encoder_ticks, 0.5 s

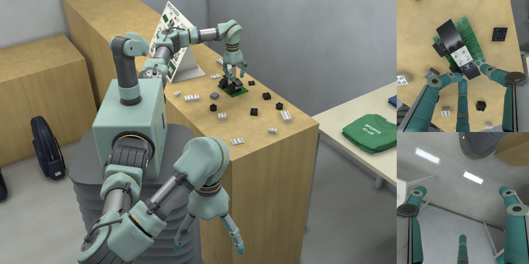R joints 169 81 -131 117 -136 164 117, 278 -440 1247, 0 0 -100, 89 46 0, 142, tips 0 -82 147, 71 41 147, -71 41 147. L joints 69 91 -68 80 -125 109 -12, 343 668 1032, 3 1 -100, 83 56 3, 25, tips 0 45 146, 7 -5 145, -7 -4 145. Torso joints 436. Base. Camera 328 -1118 2048, -7 80 -59, 100 5 -5
3976,2965,563,3381,504,3918,3384,142,0,-82,147,71,41,147,-71,41,147,2837,3079,1276,2953,624,3288,1912,25,0,45,146,7,-5,145,-7,-4,145,436,0,0,2048

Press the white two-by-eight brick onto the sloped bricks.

3977,2966,562,3382,503,3919,3383,142,0,-82,147,71,41,147,-71,41,147,2916,2953,1325,2948,455,3492,1901,29,0,45,146,9,-5,146,-10,-6,147,436,0,0,2048
